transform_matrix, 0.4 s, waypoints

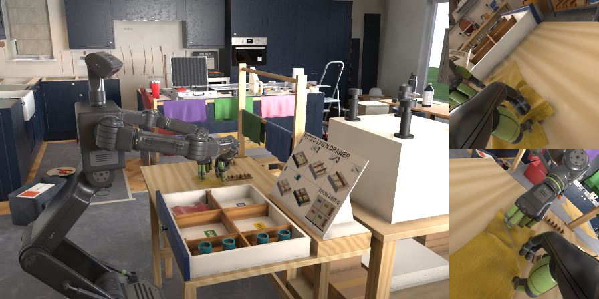R 569 9 48, 1 1 -100, 7 100 1, 40, tips 15 20 125, 24 75 125, 6 75 126, -10 40 66, -22 39 59. L 510 138 14, 0 -2 -100, 25 97 -2, 15, tips 16 -33 123, 23 -63 125, 6 -62 124, -10 -40 64, -21 -40 57. Base. Camera -101 -1676 717, 36 89 -28, 93 -38 0
right matrix: -0.997 0.072 0.007 0.569 0.072 0.997 0.014 0.009 -0.006 0.015 -1.000 0.048; gripper: 0.040; thumb: 0.015 0.020 0.125; index: 0.024 0.075 0.125; middle: 0.006 0.075 0.126; ring: -0.010 0.040 0.066; little: -0.022 0.039 0.059
left matrix: -0.968 0.252 0.000 0.510 0.252 0.968 -0.018 0.138 -0.005 -0.017 -1.000 0.014; gripper: 0.015; thumb: 0.016 -0.033 0.123; index: 0.023 -0.063 0.125; middle: 0.006 -0.062 0.124; ring: -0.010 -0.040 0.064; little: -0.021 -0.040 0.057
base: 0.000 0.000 0.000

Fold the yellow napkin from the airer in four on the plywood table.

right thumb: 0.015 0.019 0.125; index: 0.024 0.074 0.126; ring: -0.010 0.040 0.065; little: -0.021 0.039 0.059
left matrix: -0.963 0.269 0.002 0.514 0.269 0.963 -0.013 0.141 -0.005 -0.012 -1.000 0.012; gripper: 0.017; thumb: 0.015 -0.030 0.124; index: 0.023 -0.062 0.125; ring: -0.010 -0.041 0.061; little: -0.021 -0.040 0.055
